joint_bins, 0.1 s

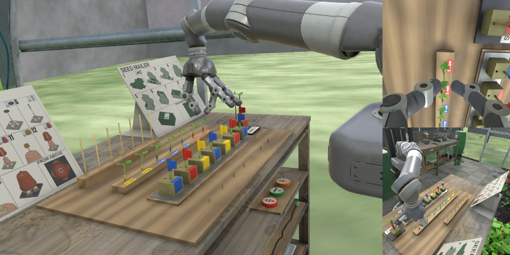R joints 11 75 -56 32 17 116 94, 734 -283 114, -10 12 -99, -98 -18 8, 14, tips 0 -20 176, 30 123 159, 0 17 178, -30 123 159. Torso joints 813. Camera -17 679 381, 62 -74 -26, -78 -62 -8

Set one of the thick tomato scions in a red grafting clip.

128 128 128 128 128 128 128 23 128 128 128 128 128 128 128 128 128 128 128 128 128
